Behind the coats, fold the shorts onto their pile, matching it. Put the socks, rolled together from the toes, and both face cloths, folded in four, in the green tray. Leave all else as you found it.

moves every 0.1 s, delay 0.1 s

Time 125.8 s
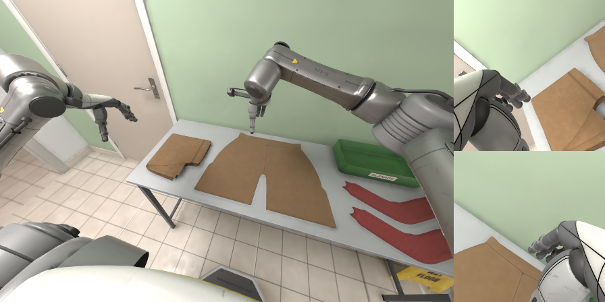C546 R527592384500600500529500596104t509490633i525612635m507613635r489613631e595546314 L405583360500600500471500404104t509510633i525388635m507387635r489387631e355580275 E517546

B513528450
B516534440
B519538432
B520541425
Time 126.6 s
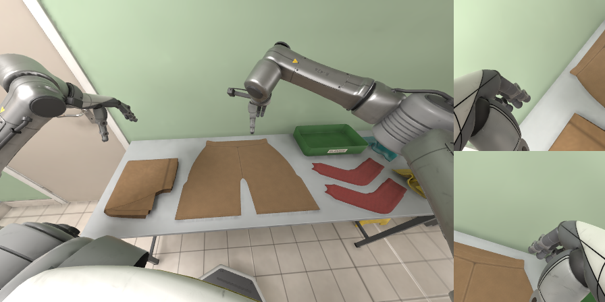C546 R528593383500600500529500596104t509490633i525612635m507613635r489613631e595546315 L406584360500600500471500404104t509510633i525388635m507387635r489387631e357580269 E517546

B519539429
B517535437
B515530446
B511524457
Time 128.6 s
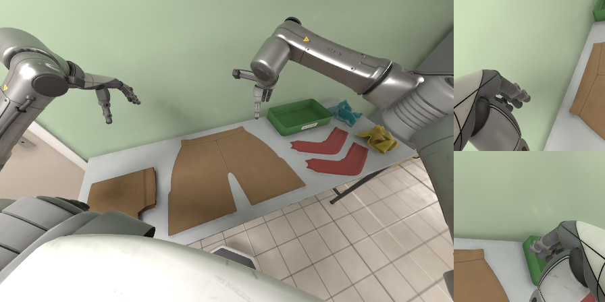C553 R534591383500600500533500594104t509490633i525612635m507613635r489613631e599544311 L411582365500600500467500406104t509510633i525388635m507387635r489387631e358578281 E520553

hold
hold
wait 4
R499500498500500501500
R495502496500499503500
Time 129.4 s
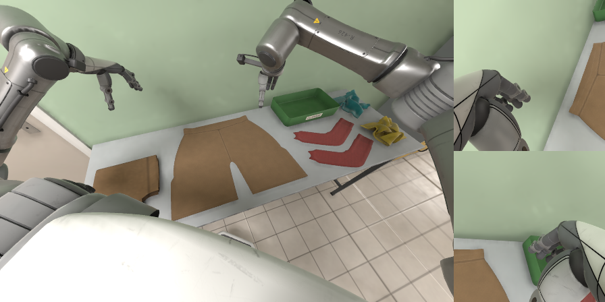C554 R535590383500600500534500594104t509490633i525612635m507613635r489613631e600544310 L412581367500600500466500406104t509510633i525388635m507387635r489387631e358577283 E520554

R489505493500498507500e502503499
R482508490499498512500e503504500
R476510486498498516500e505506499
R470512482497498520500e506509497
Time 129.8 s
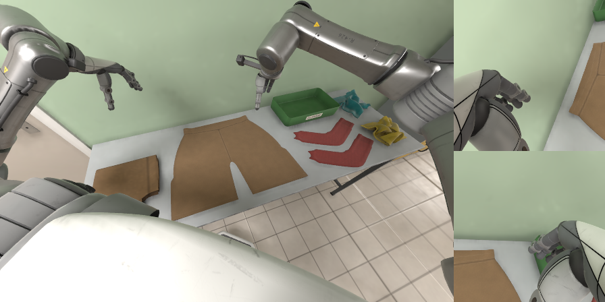C554 R529593381488599498531505595104t509490633i525612635m507613635r489613631e602545309 L412581367500600500466500406104t509510633i525388635m507387635r489387631e358577283 E520554

R464513477495499524500e508510496 Le500500501
R459510471492500529500e510510495
R456506466490502533500e511513494
R455500462487504537500e513517492
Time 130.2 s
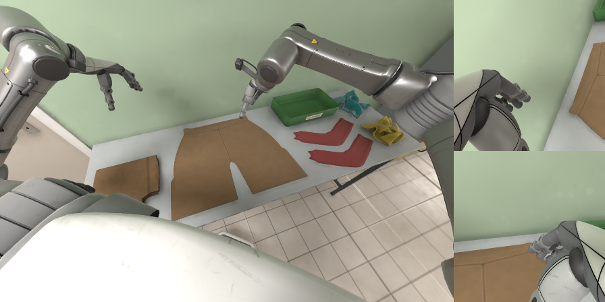C554 R512597371455589490525524594104t509490633i525612635m507613635r489613631e606548308 L412581367500600500466500406104t509510633i525388635m507387635r489387631e358577283 E520554

R455493459482507541500e514518491
R458485458478510544500e515516490
R464478460473514546500e515518489
R473469467469517547500e516521487
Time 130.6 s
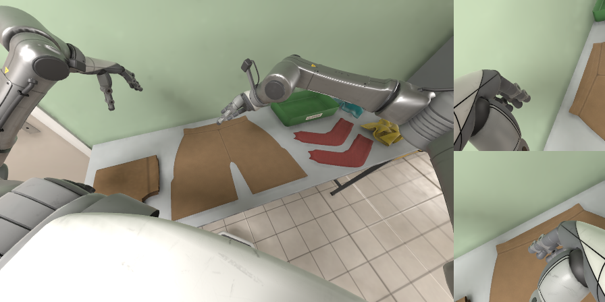C554 R492592354413545480512558580104t509490633i525612635m507613635r489613631e611554304 L412581367500600500466500406104t509510633i525388635m507387635r489387631e358577283 E520554

R484465476464520548500e517524485
R495464488459524549500e516524485
R504464501453527549500e513526486
R510465512449527549500
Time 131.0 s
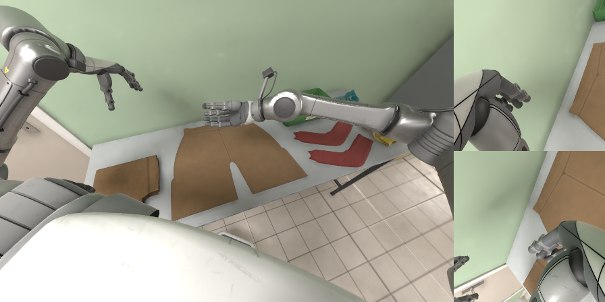C554 R485575348403475506479590539104t509490633i525612635m507613635r489613631e618561298 L412581367500600500466500406104t509510633i525388635m507387635r489387631e358577283 E520554

R511470520448525547500e499532493
R509479524447523543500e492531498
R509493526447521539500
R509511523446520535500e487530500
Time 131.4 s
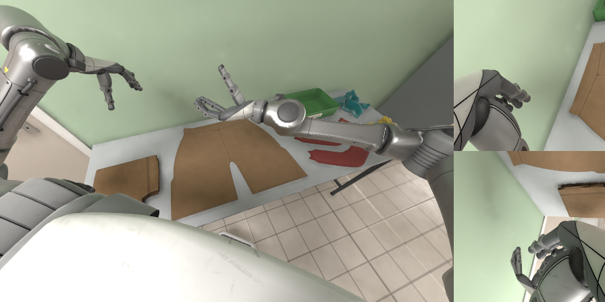C554 R490564357436450559436577495104t509490633i525612635m507613635r489613631e617569297 L412581367500600500466500406104t509510633i525388635m507387635r489387631e358577283 E520554

R508526517446520531500e485529500
R506540508445518526500e485527500
R502550497446517522500e485525500
R499556485447516517500e485522500
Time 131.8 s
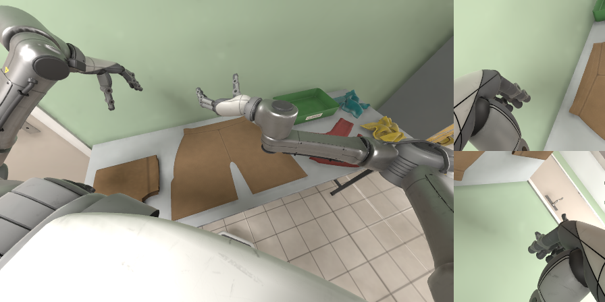C554 R495578367475502597406522475104t509490633i525612635m507613635r489613631e611582297 L412581367500600500466500406104t509510633i525388635m507387635r489387631e358577283 E520554

R495557473449514513500e486520499
R493555463451511509500e487518499
R492550454454509505500e487516499
R492545449458507501500e487514500
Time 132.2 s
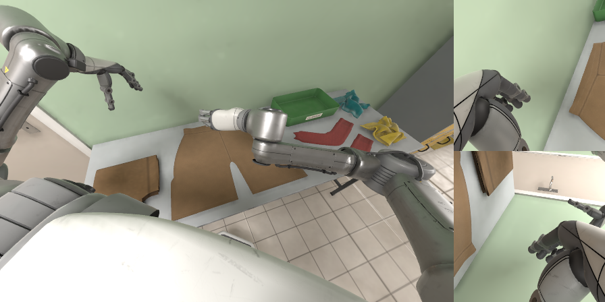C554 R493604355487564576401492489104t509490633i525612635m507613635r489613631e606591296 L412581367500600500466500406104t509510633i525388635m507387635r489387631e358577283 E520554

R493538447461505499500e488512500
R494530447465503498500e490511500
R496523449470502497500e491509500
R498517453474501496500e492507500
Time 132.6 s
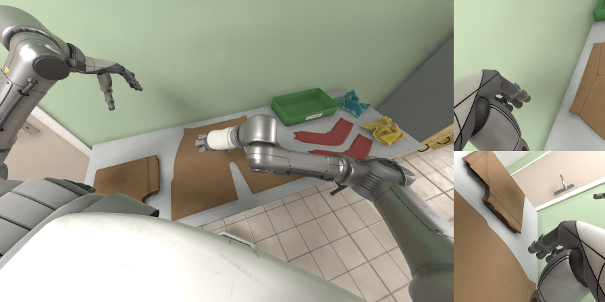C554 R491620335492592539400491500104t509490633i525612635m507613635r489613631e602595295 L413581367500600500466500406104t509510633i525388635m507387635r489387631e358577283 E520554

R499512458478500496500e492506500
R500507466483500496500e494505500
R501505474488500497500e495503500
R501503482492500498500e497502500
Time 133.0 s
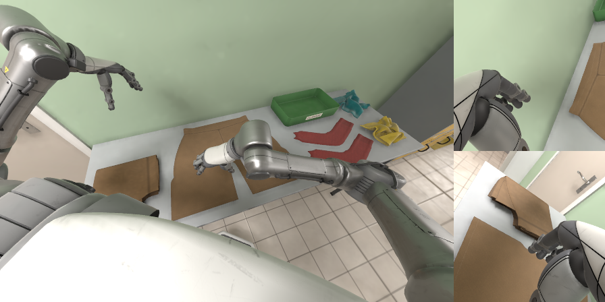C554 R491626316498600508400497503104t509490633i525612635m507613635r489613631e599598295 L413581367500600500466500406104t509510633i525388635m507387635r489387631e358577284 E520554

R501501489495499499500e497501501
hold
hold
hold
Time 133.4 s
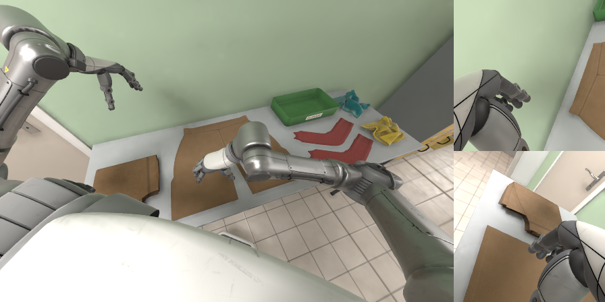C554 R491627311500600500400500502104t509490633i525612635m507613635r489613631e599599295 L413581367500600500466500406104t509510633i525388635m507387635r489387631e358577284 E520554

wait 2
R501499498
hold
R501499498
hold
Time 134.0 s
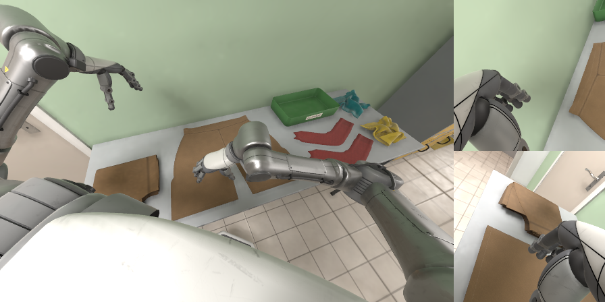C554 R491627311500600500400500502104t509490633i525612635m506613635r489613631e599599294 L413581367500600500466500406104t509510633i525388635m507387635r489387631e358577284 E520554

hold
R496499496t500502501i500498501m500498500r500498500 L505503502500502500500t500498501i500502501m500502500r500502500
R490499493500498500500t501506501i500494501m500494500r500494500 L509509506500505500500t501494501i500506501m500506500r500506500
R484500489500497499500t501508500i500491500m500491500r500491500 L514515511500509500500t501492500i500509500m500509500r500509500
R480502487500496499500t502509500i500493499m500490500r500490500 L518520515501511500500t502491500i500507499m500510500r500510500
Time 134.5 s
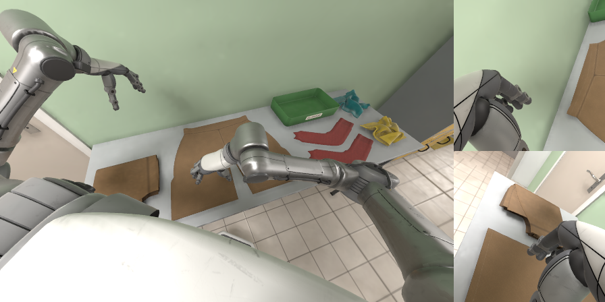C554 R488627309500600500400500501096t509495634i525606637m506608635r489609631e597599295 L415584369500600499462499408096t509505634i525394637m506392635r489391631e359577285 E520554

R475503485500494500500t502509500i500495498m500490500r500490500 L523525518501514500500t502490500i500505498m500510500r500510500
R472504483500493501500t502510500i500495499m500490500r500490500 L526530519501517500500t502490500i500505499m500510500r500510500
R472506483501493501500t502511500i500493500m500489500r500490500 L527533520500518499500t502490500i500507500m500511500r500510500
R473508483501493500500t502511500i500491500m500489500r500490500 L527535519501519499500t502490500i500509500m500511500r500511500
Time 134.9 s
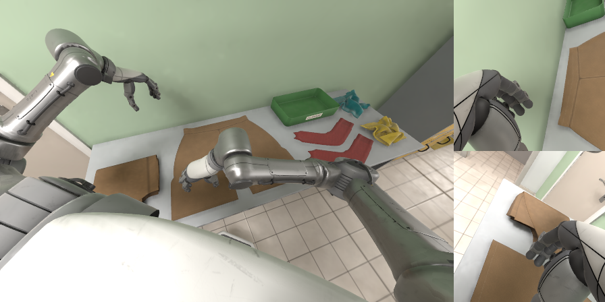C554 R478628303500600500400500493073t511507634i525597635m506595635r489595631e588600298 L424595377499600499443499418072t512493634i525402635m506405635r489405631e361578291 E520554

R475510485500493500500t502510500i500490500m500489500r500489500 L526537518501519499500t502489500i500510500m500511500r500511500e517519521
R476512486500492500500t501504500i500489500m500495500r500495500 L525539517501518500500t501496500i500511500m500505500r500505500e519522521
R477513487500492501500t500502500i500495500m500496500r500496500 L525541517501518499500t500498500i500505500m500504500r500504500
R478514487500493501500t500503500i500496500 L524543516501517499500t500498500i500505500
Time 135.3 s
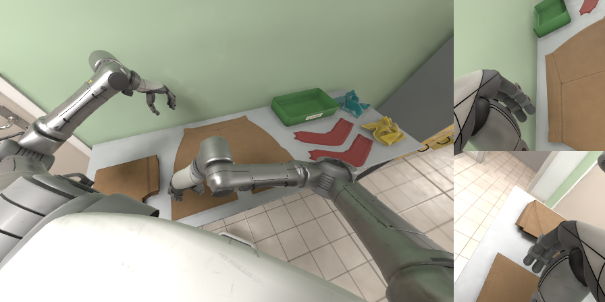C554 R467633297501600500402501481051t513517634i525584635m506584635r489584631e577602300 L434611385499600499424499435050t513483634i525415635m506416635r489416631e367585299 E520554

R480516488500494501500t500506500m500497500 L523544514501516500500t500494500i500502500m500503500
R482518490500495500500t500499500i500499500m500499500 L522545513501515500500t500500501i500501500m500501500
R484519492500495500500t500501500i500499500 L521546511501513499500t500499500i500501500
R487520493500496501500t500499500m500501500 L519546509501511499500t500501500m500499500
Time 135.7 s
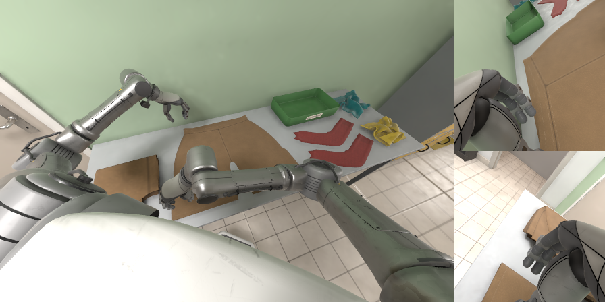C554 R458642293501600500404501472046t513519634i525582635m506581635r489583631e567605300 L444633392500600499410500456046t513481634i525418635m506419635r489418631e378595308 E520554

R490520494500497501500 L515541507501509500500
R493520496e494502499 L512534505501507500500
R496517497501499500500e496495503 L509525503501505500500
R497512498501499500500e498493505 L506518502500504500500
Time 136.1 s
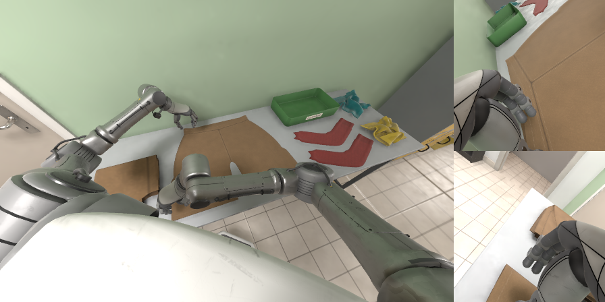C555 R454650291501600500405501469046t514520634i525582635m506582635r489583631e564606299 L449648395500600500406500466046t513480634i525419635m506418635r489418631e385602311 E520554

L503509500
hold
R501499499 L500498498501500500500
hold
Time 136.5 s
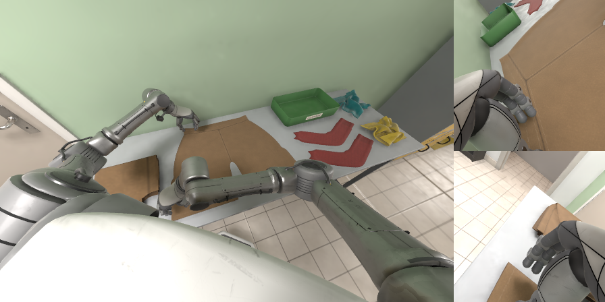C555 R454652291501600500405501469046t514520634i525582635m506582635r489583631e564605300 L450651395500600500405500468046t513480634i525419635m506418635r489418631e387603312 E520554

R501500498 L501499499
R501502498e500496503 L501501499
R500504499e500493505 L501504499
R500507499e500493505 L500508499
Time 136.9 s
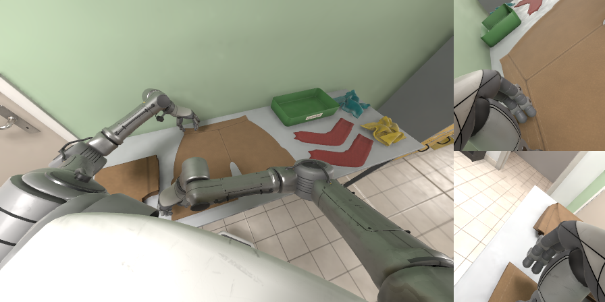C554 R454652291501600500405501469046t514520634i525582635m506582635r489583631e564604300 L450651395500600500405500468046t513480634i525419635m506418635r489418631e386603312 E520554

R501510499500499501500e500494504 L500511499
R501511499 L501512499
R501511499 L501511499
R501509498 L501508499501500501500
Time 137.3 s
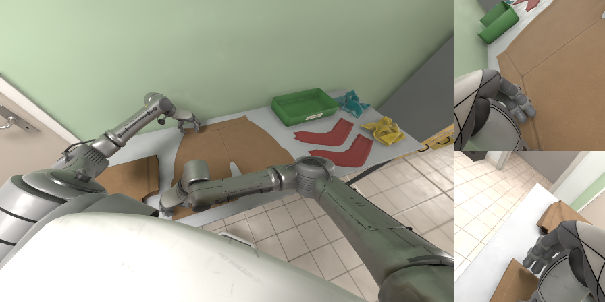C554 R454657291500600500405500468046t514520634i525582635m506582635r489583631e564603301 L450657395500600500405500468046t513480634i525419635m506418635r489418631e388605311 E520554

R501506499 L500506499
R500502499
hold
hold
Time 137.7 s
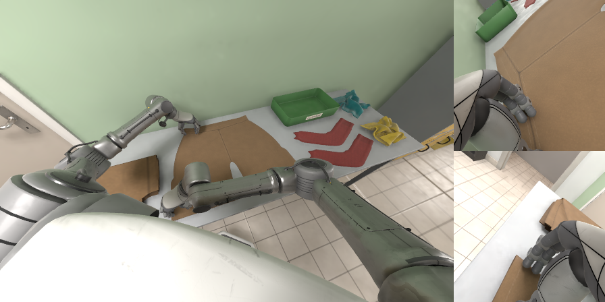C554 R454659291500600500405500468046t514520634i525582635m506582635r489583631e564604300 L450659395500600501405500468046t513480634i525419635m506418635r489418631e388606311 E520554

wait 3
L501497498
L502497497
hold
hold
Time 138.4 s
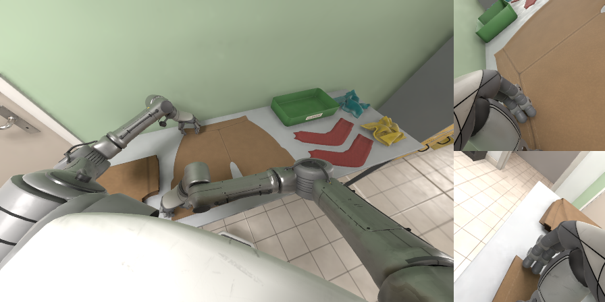C554 R454659291500600500405500468046t514520634i525582635m506582635r489583631e564604300 L450658395500600501405500468046t513480634i525419635m506418635r489418631e388606311 E520554

L500499499
R501500499
R501501499 L500500499
R501502499
R500502499 L501500499
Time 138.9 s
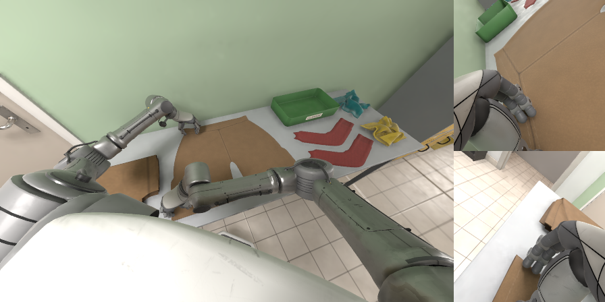C554 R454660291500600500405500468046t514520634i525582635m506582635r489583631e564604300 L450659395500600501405500468046t513480634i525419635m506418635r489418631e388606311 E520554

R500502499 L501500499
R500502498 L501501499
R501502498
R501502498 L500501499
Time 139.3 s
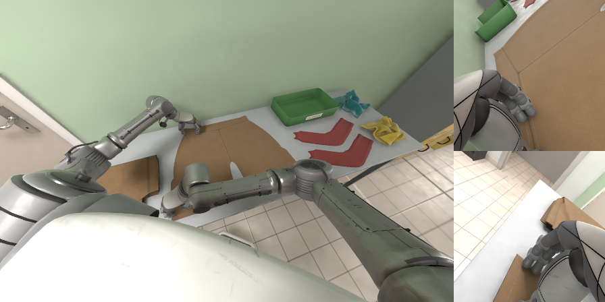C554 R454661291500600500405500468046t513519634i525582635m506582635r489583631e564605300 L450659395500600501405500468046t513480634i525419635m506418635r489418631e389606311 E520554

R501503499 L500501499
hold
Rt500501500 L501500498
hold
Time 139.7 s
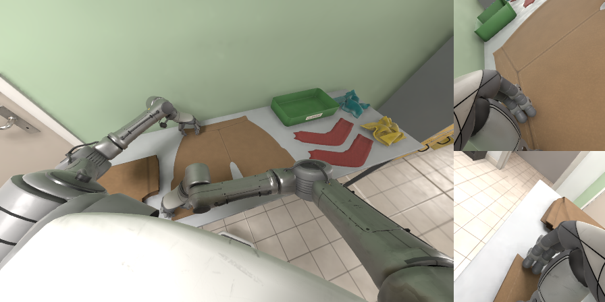C554 R454661291500600500405500468046t513519634i524581635m506582635r489583631e564605300 L450660395500600501405500468046t513480634i525419635m506418635r489418631e389606311 E520554

Ri501500500 L501501499
hold
hold
hold
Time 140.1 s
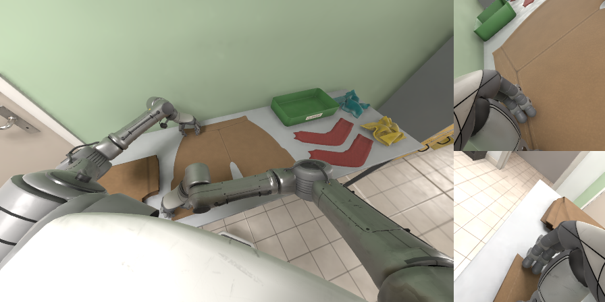C554 R454661291500600500405500468046t513520634i525581635m506582635r489583631e564605300 L450661395500600501405500468045t513480634i525419635m506418635r489418631e389607311 E520554

L500499499
Rt500501501 L500500499
hold
Ri500501501
Rt500501500 L500501499
Li500499500
hold
Ri500501500m501500501 Lt500499500
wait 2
Rt500501499
Rt501505500i500496500m500496500r500497500 L501500499t501497500i500502501m500502501r500503500
R502503499i500494500m500494500r500495500 L502501499t501495500i500504500m500504500r500505500
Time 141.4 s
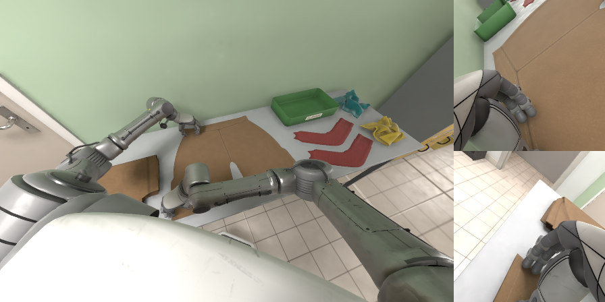C554 R454661292500600500405500468045t514520634i525581636m507581636r489583631e564605300 L450661395500600501405500468045t514480634i525419635m506418635r489418631e389607311 E520554

R504502500t501505500i500494500r500495500 L503501500t501495500i500505500m500505500r500505500
R504503500t501506500i500493500m500494500r500495500 L503501500t501495500i500506500m500505500r500505500
R504503500t501506500i500493500m500494500r500495500 L503501500t501495500i500505500m500505500r500505500
R504503499i500493500m500494500r500495500 L502501500t501495500i500506500m500505500r500505500
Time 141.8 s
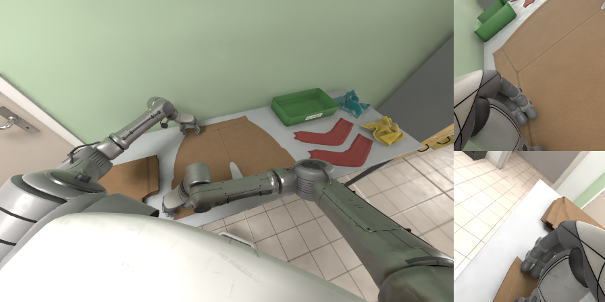C554 R454661292500600500405500468034t514524635i525574636m507574636r489576631e565604300 L451661396500600501405500468035t514475634i525424636m506424635r489425631e389607311 E520554

R505503499t501506500i500493500m500494500r500495500 L502501500t501495500i500506500m500505500r500505500
R505502500499500500500t501506500i500493500m500494500r500495500 L502501499t501495500i500506500m500505500r500505500
R504503500t501506500i500493500m500494500r500495500 L503502499t501495500i500507500m500505500r500505500
R504503500t501506500i500493500m500494500r500495500 L503501500t501495500i500507500m500505500r500505500
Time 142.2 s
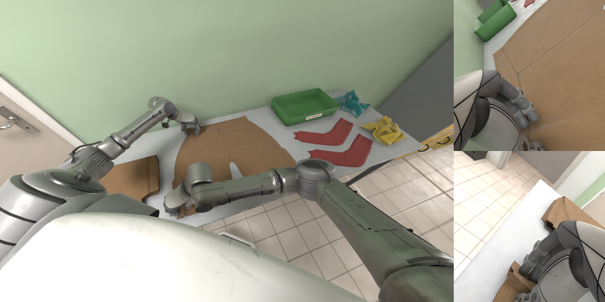C554 R456661292500600500405499468020t515529635i525565636m507566636r489569631e566604300 L452661396500600501405500468024t515470635i525430636m506430635r489431631e390607312 E520554

R504503499t501507499i500493499m500494499r500495500 L502502500t501494499i500507499m500505500r500505500
R504503499t501507499i500492499m500494499r500495500 L502502499t501494500i500508499m500505500r500505500
R504502499t501507500m500494500r500495500 L502501499t501495500i500507499m500505500r500505500
R504502499t501506500i499494499r500495500 L502502499t501495500i500506500m500505500r500505500
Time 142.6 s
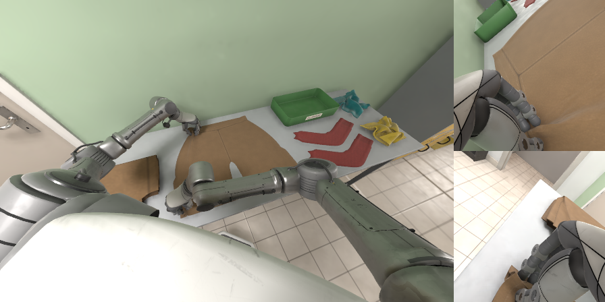C554 R457661293500600500405500468008t516534635i526557636m507560636r489563631e567604300 L453661396500600501405500468012t516465635i525438636m506436635r489438631e391607312 E520554

R504503500t500501500m499494500r500495500 L503502500t501493500i500506500m500505500r500505500
R505503500t501509497m499496498r500493500 L503502500t500497499i499507499m500505500r500506500
Rt503522493i497489496m499493496r500492500 L503502500i499508499m500506500r500506500
Rt504534487i496483493m499490495 Lm500506499r500506499
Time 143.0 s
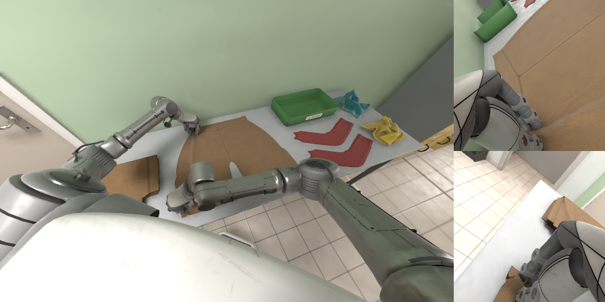C554 R458661293499600500405499468005t516535635i525554636m507557636r489556632e568604301 L454661397500600501405500468009t516467636i525443636m507440636r489444632e392608313 E520554

R502502500t504536484i495481491m499489494 Lm500507499
Rt504534485 Li500501499m500504499
R501503499t504534485 Lt502484496i498506498m499503498
Rt504533485 Lt503472490i496513494m499507496
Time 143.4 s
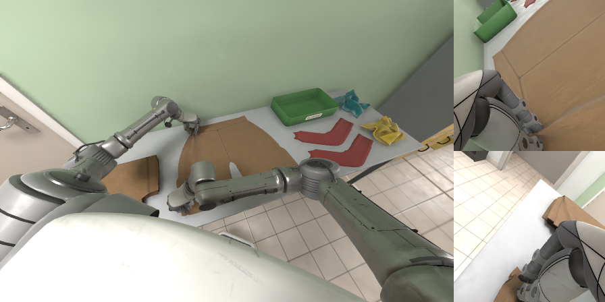C554 R458661293499600500405499468000t517539634i524553635m506556635r489552632e568604300 L454661397500600501405500468004t516466635i525448635m507445636r489448631e392608313 E520554

Rt504533485m500490495 Lt505463484i495518491m499510494
Rt504533485 Lt504465485m499510495
Rt504533485 L500501499t504465485
Rt504533485 Lt504466485
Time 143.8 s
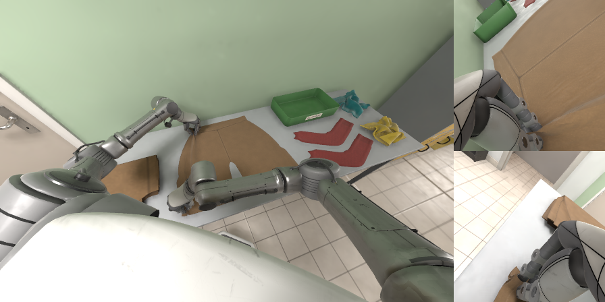C554 R458661293499600500405499468000t517539634i525553635m506556635r489552632e568604300 L454661397500600501405500468001t516463634i525447635m506444635r489448631e392608313 E520554

Rt504533485 Lt504466485
Rt504533485 Lt504466485
R501500499t504533485 L500500499t504466485
R502496499t504533485 L500497499t504466485
R502489499500500501500t504533485 L501493500499500501500t504466485
R503481500500501502500t504533485 L502489500t504466485
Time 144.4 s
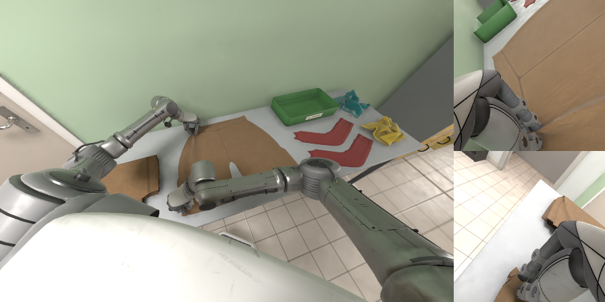C554 R459659293499600499405499468000t517539634i525553635m506556635r489552632e569603301 L454660397499600500405499468001t516463634i525447635m506444636r489448631e392607313 E520554

R505474500500501502500t504533485 L503484500499500502500t504466485
R508468500499500503500t504533485 L504481500499500503500t504466485
R510465502499500503500t504533485 L506479501499500503500t504466485
R513465503499500503500t504533485 L508480502499500503500t504466485
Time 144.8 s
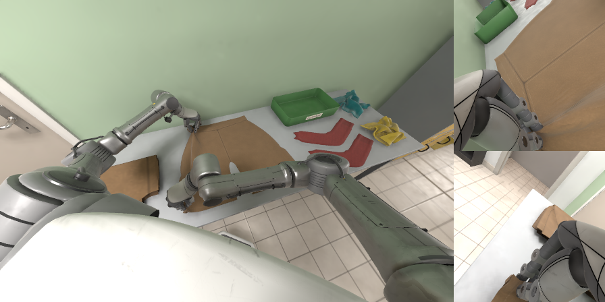C554 R461647294495600499405495469000t517540634i525553635m506555635r489551632e574598303 L456653397496600499405496468001t516463634i525447635m506444636r489448631e392604316 E520554

R516467504499500503500t504533485 L510480502499500504500t504466485
R518468505499500503500t504533485 L511481502499500504500t504466485
R521470505499500503500t504533485 L512482503499500503500t504466485
R523471506499500503500t504533485 L513482503499500503500t504466485
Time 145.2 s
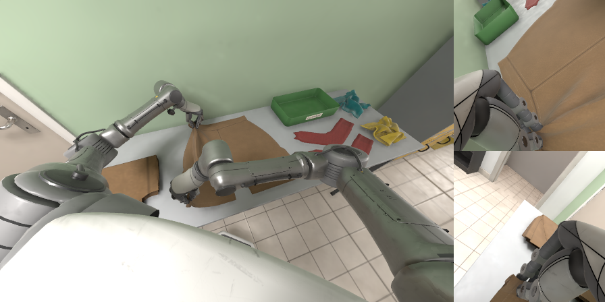C555 R468633296491600498406490469000t517540634i525553635m506555635r489551632e583591305 L460646399491600497406491468001t516462634i525447635m506444636r489448631e394601321 E520554

R524473506498500503500t504533485m499490495 L513483503499500503500t504466485
R526474507498500503500t504533485 L515484503499500503500t504466485m500511495
R528476508499500503500t504533485 L516485504499500503500t504466485
R529477508499500503500t504532485 L516486504499500503500t504466485
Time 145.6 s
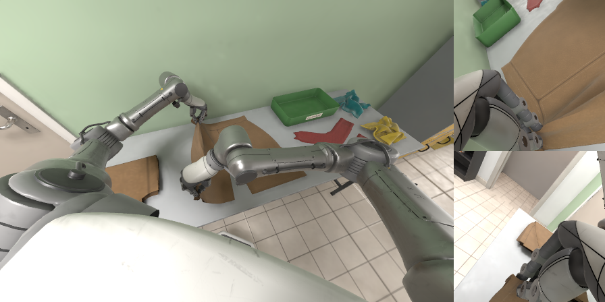C555 R478623299486599496406485469000t517540634i525554636m505555635r489551632e595584304 L465639400487599495406486469001t516462634i525447635m507444636r489448631e398598327 E520554

R530479508499500503500t504532485 L516488504499500503500t504466485m499511494
R530481508499500502500t504532485 L517488504499500503500t504466485
R532483509499500502500t504532485 L518489504499500503500t504466485
R533485509499499502500t504532485 L518490504499501503500t504466485
